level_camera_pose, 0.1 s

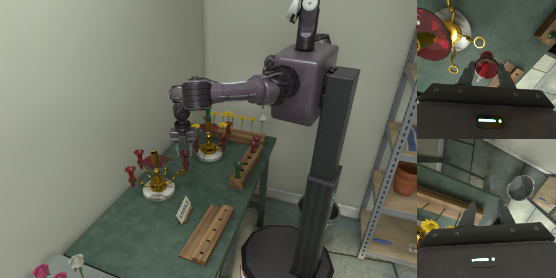R 348 793 1731, 0 100 0, 100 0 8, 44. L -127 739 1135, 0 100 0, 100 0 0, 46. Base. Camera 984, -1 51 86, 100 3 0
R587698683500600500600500508044 L468685534500600500600500500046 B500500500

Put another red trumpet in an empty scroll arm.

L458683527500600499600500500043
